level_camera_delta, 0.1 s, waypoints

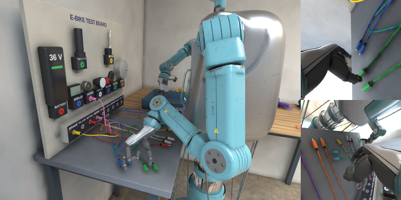R 60 313 956, -34 94 1, 9 4 -100, 12, tips 17 28 106, 18 66 108, 6 43 74. L -28 400 505, 14 92 -37, 94 0 34, 49, tips 15 -3 125, 15 -91 125, 7 -44 74. Base. Camera 429, 1 30 95, 100 -4 0

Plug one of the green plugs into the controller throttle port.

R500500500500500500501t500500500i500500500m501500500 L500512501500500500499t500499499i500501500m500500500 B501500500
